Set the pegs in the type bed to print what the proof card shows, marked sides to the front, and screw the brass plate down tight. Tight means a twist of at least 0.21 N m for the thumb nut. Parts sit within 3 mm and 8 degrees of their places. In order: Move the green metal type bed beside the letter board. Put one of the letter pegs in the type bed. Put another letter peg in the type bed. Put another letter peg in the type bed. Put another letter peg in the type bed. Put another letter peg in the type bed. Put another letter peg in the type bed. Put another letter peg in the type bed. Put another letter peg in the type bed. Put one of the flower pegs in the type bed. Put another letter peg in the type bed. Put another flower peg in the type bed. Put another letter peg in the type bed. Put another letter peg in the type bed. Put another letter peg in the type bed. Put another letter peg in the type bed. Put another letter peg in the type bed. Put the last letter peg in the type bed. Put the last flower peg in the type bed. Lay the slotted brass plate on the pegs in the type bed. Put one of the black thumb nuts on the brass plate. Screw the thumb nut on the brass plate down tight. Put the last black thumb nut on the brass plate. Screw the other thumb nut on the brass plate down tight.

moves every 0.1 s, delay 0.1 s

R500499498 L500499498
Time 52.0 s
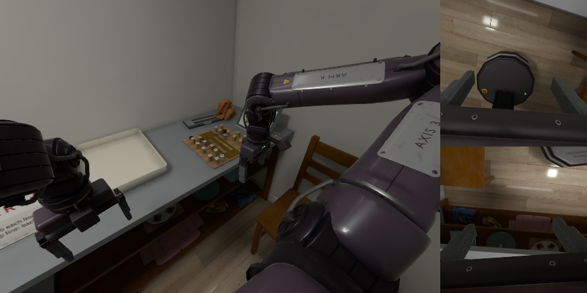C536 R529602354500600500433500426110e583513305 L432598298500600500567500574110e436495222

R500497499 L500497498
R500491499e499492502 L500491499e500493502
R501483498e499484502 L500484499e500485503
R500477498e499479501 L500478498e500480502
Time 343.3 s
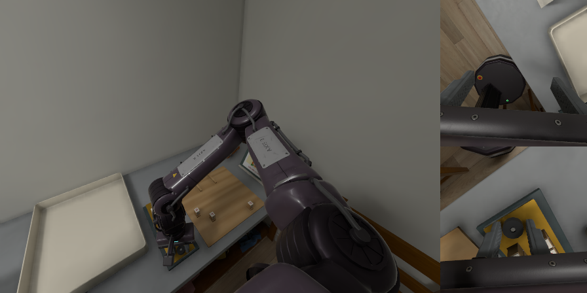C535 R466660316500600500402500482034e520549344 L382598242500600500501500600110e404508172

R501499500500500500465
hold
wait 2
R501500499
hold
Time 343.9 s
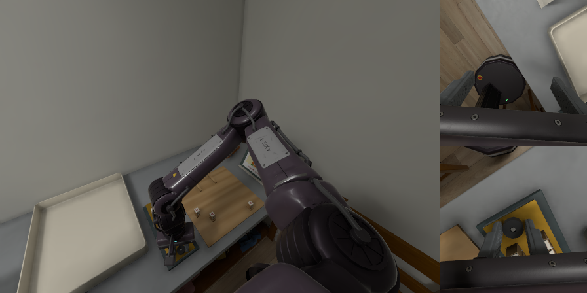C535 R466660316500600500402500482027e520549344 L382598242500600500501500600110e404508172

hold
hold
R500500499500523500500
R500500499500545500500
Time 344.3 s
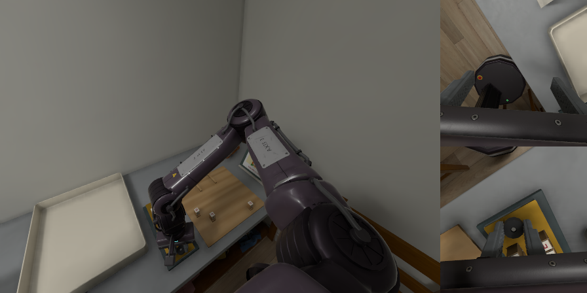C536 R466660316500600500400500495027e521550345 L382598242500600500501500600110e404508172

R500500499500552500500
R500500499500553500500e502508501
R500500499500553500500
R501500499500553500500
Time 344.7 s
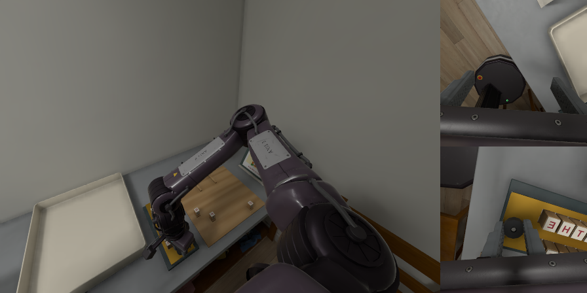C536 R466660316500600500420500561027e522552345 L382598242500600500501500600110e404508172

R501500499500553500500
R501500499500552500500
R501500499501552500500e500508501
R501500499500553500500
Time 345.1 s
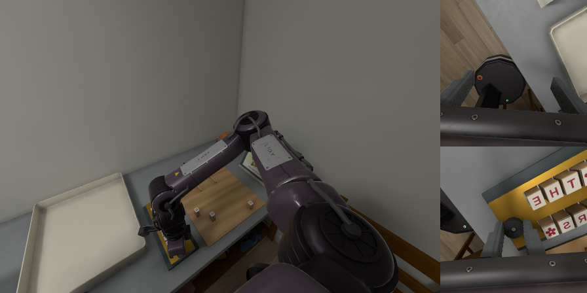C536 R466660316500600500488500599027e524557345 L382598242500600500501500600110e404508172

R500500499500553500500
R501500499501553500500e500507500
R501500499501553500500
R500500499500552500500
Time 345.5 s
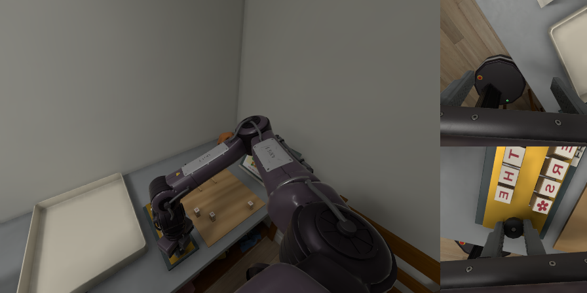C536 R466660316500600500570500571027e526561346 L382598242500600500501500600110e404508172

R500500498500552500500
R500500498501553500500e499506500
R500500498500553500500
R500500498500553500500
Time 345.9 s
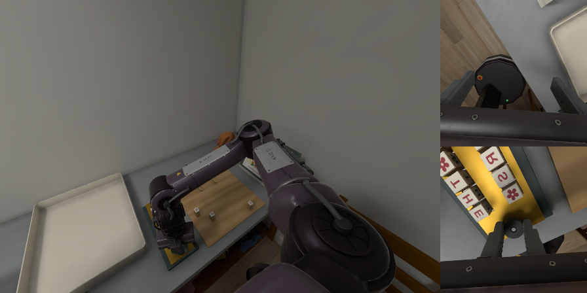C536 R466660316500600500600500499027e527564345 L382598242500600500501500600110e404508172

R500500498500553500500
R500500498500552500500e497498500
R500500498500552500500e495494500
R500500498500553500500
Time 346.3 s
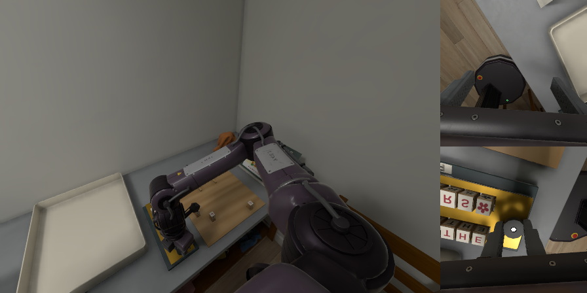C536 R466660316500600500569500428027e527564346 L382598242500600500501500600110e404508172

R500500498500553500500
R500500498500552500500e497499500
R500500499500552500500e495494500
R500500499500553500500
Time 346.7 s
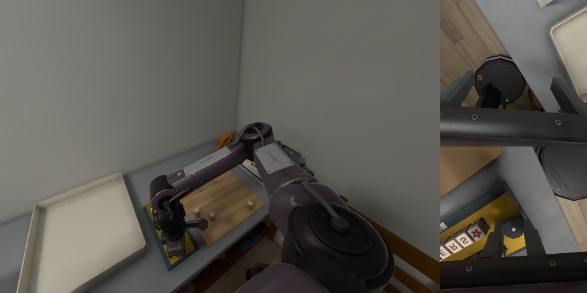C536 R466660316500600500496500400027e527565346 L382598242500600500501500600110e404508172

R500500499500553500500
R500500499500549500510
R500500499500530500508
R500500499500511500500
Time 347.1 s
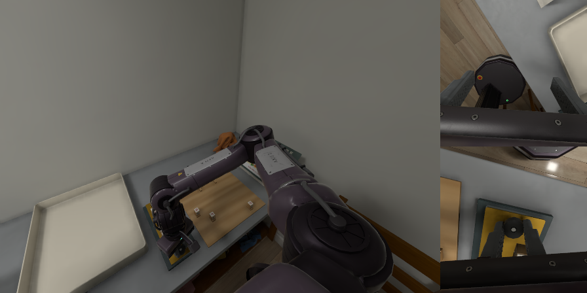C536 R466660316500600500436500423027e529568345 L382598242500600500501500600110e404508172

hold
hold
hold
hold
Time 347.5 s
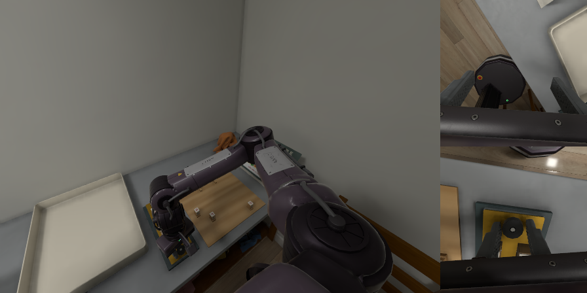C536 R466661316500600500434500424035e529568345 L382598242500600500501500600110e404508172

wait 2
R501499499501478500500e496493501
R501499499500456500500
R501500499500449500500
R501500500500449500500
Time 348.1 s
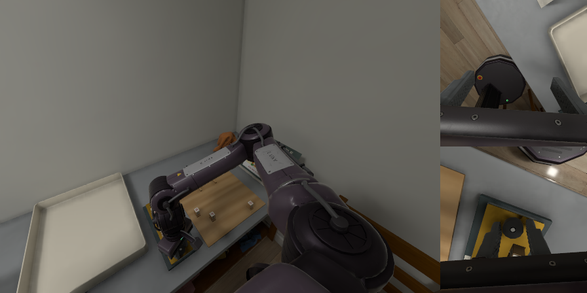C535 R466660315500600500471500404035e528565346 L382598242500600500501500600110e404508172

R500499500500448500500e495493500
R501499500500448500500
R501499499500448500500
R501500499500449500500e495491500
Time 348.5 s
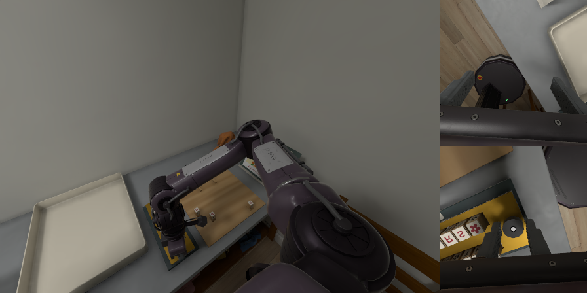C536 R466660315500600500548500412035e527562346 L382598242500600500501500600110e404508172

R501500500500449500500
R500499500500448500500
R500499499500448500500
R501499499500448500500e494492500
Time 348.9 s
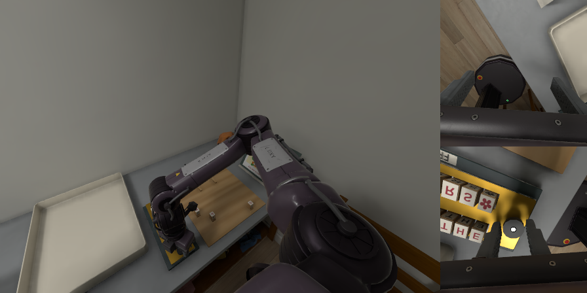C536 R466660315500600500596500472035e525559346 L382598242500600500501500600110e404508172

R501499500500449500500
R501499500500449500500
R501500500500449500500e495492499
R501500500500448500500
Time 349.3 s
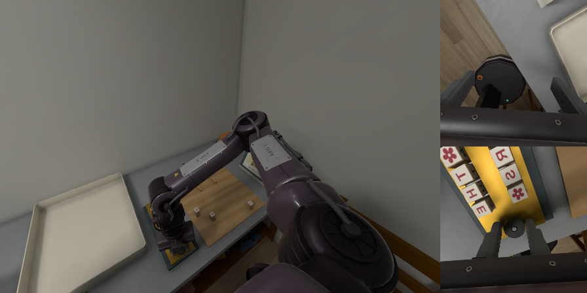C535 R466660315500600500588500547035e523555345 L382598242500600500501500600110e404509172

R501499499500448500500
R501499499500448500500e495490499
R501499500500448500500
R501500500500449500500e499498500
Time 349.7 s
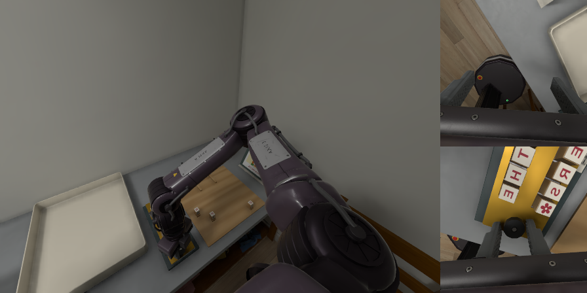C536 R466660315500600500528500596035e521551345 L382598242500600500501500600110e404508172

R501500499500449500500
R501500499500448500500e499498500
R500499499500448500500e499502500
R501499499500449500500
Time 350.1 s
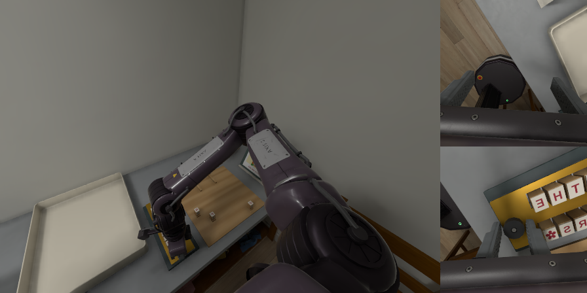C536 R466660315500600500461500592035e521551345 L382598242500600500501500600110e404508172

R501499500500449500500
R501499500500448500500e500502500
R501500500500448499500
R501500500500452499500
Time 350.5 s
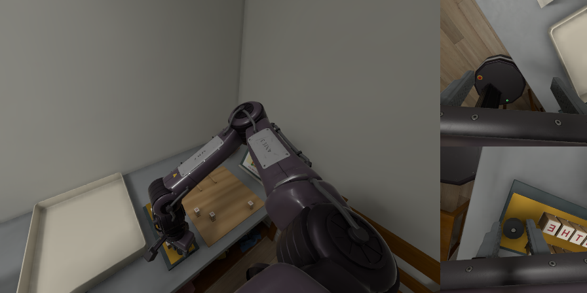C535 R466660315500600500407500538035e522551345 L382598242500600500501500600110e404508172

R500499499500470500500
R501499499
hold
R501500500500500500465
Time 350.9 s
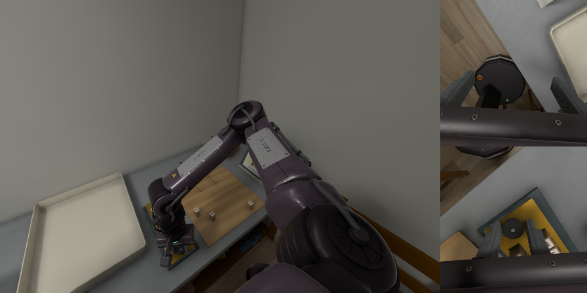C535 R466660315500600500400500492035e521550345 L382598242500600500501500600110e404508172

hold
hold
hold
hold
hold
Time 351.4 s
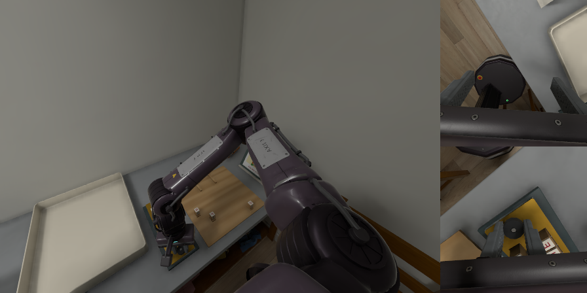C536 R466660316500600500400500492027e520550344 L382598242500600500501500600110e404508172

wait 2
R500499499500522501500
R500499499500544501500
R500499499500551501500
R500499499500552501500
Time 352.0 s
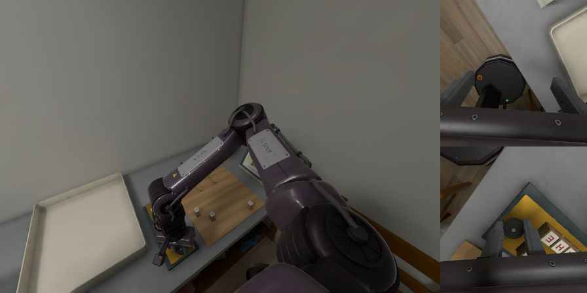C536 R466660315500600500406500534027e522553345 L382598242500600500501500600110e404508172

R500499499500552501500
R500499499500552501500e503507501 Le499500502
R501499499500551501500
R501499499500551501500
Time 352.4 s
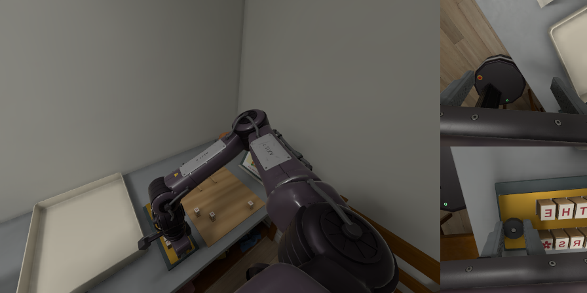C536 R466661315500600500458500591027e524557345 L382598242500600500501500600110e404508172

R501499499501552501500
R501499499501552500500
R501499499501552500500e500506500
R501499499501552500500
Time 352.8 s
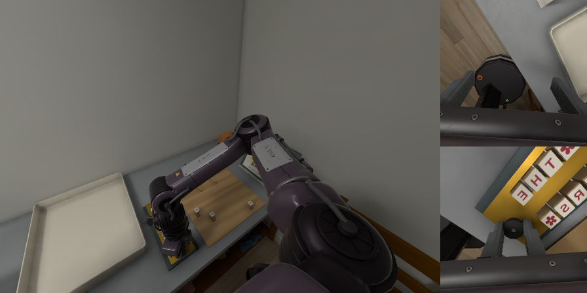C536 R466661315500600499534500594027e526560345 L382598242500600500501500600110e404508172

R501499499501551500500
R501499499501551500500
R500499498501552500500e499505500
R500499498501552500500
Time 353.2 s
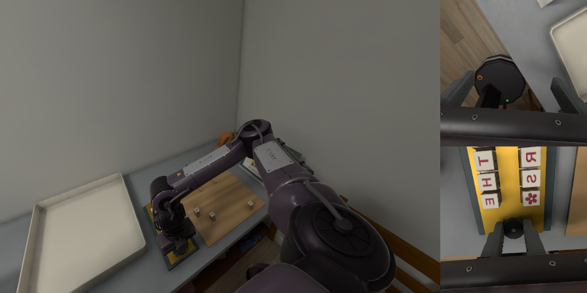C536 R466661316500600500590500543027e527564345 L382598242500600500501500600110e404508172

R500499498501551500500
R500499498500551500500
R500499498500552500500e497498500
R500499498500552500500e495494500
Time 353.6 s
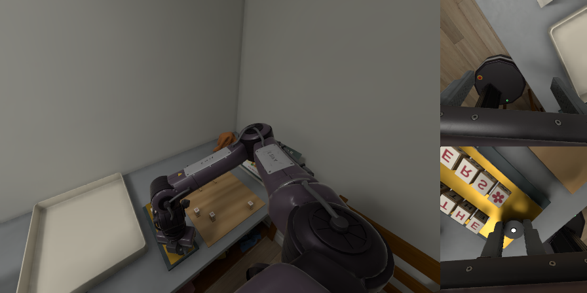C536 R466661316500600500594500466027e528565345 L382598242500600500501500600110e404508172

R500499498500551500500
R500499498500552500500
R500499498500552500500e497499500
R500499498500551500500e495495500
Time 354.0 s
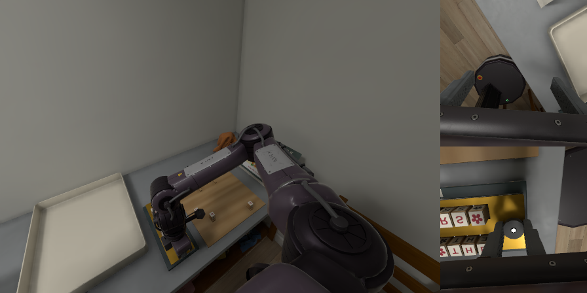C536 R466661316500600500551500414027e528566345 L382598242500600500501500600110e404508172

R500499499500552500500
R500499499500552500500
R500499499500552500500e499506499
R500499499500548500510
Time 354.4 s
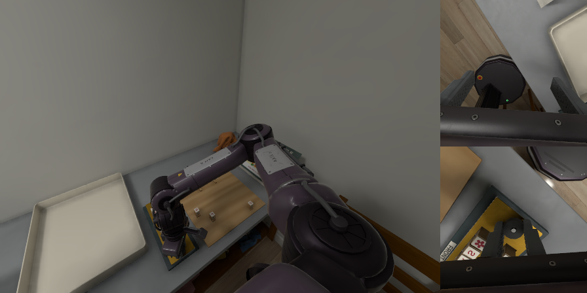C536 R466661316500600500476500403027e528567345 L382598242500600500501500600110e404508172

R500499499500530500508
hold
hold
hold
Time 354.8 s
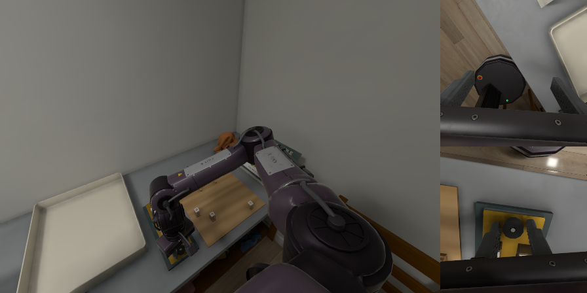C536 R466661316500600500435500424035e529568345 L382598242500600500501500600110e404508172

hold
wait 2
R501500499500479500500
R501500499500457500500e495494500
R500499499500449500500
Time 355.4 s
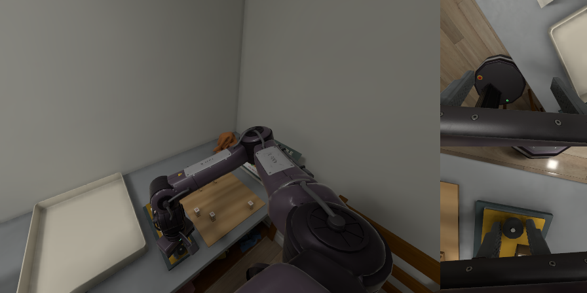C536 R466661315500600500445500417035e528568345 L382598242500600500501500600110e404508172

R501499500500448500500
R501499500500448500500
R501499500500448500500e495492500
R501499499500448500500
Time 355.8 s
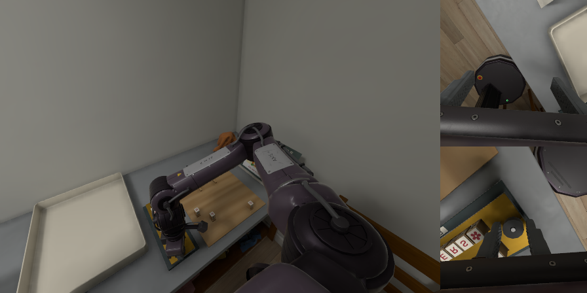C536 R466661316500600500529500404035e527564346 L382598242500600500501500600110e404508172

R501500499500449500500
R501500499500449500500e496493500
R501499500500448500500
R500499500500448500500
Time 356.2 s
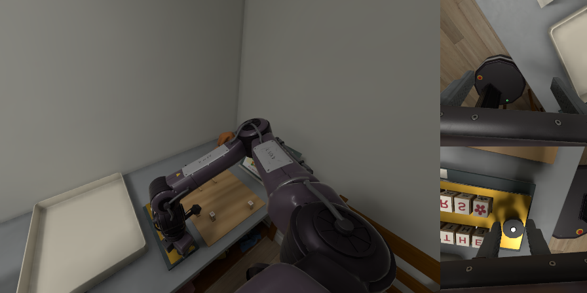C536 R466661315500600500588500453035e526561346 L382598242500600500501500600110e404508172

R501500499500448500500e496493500
R501499499500449500500
R501499499500449500500e494490499
R501499500500448500500
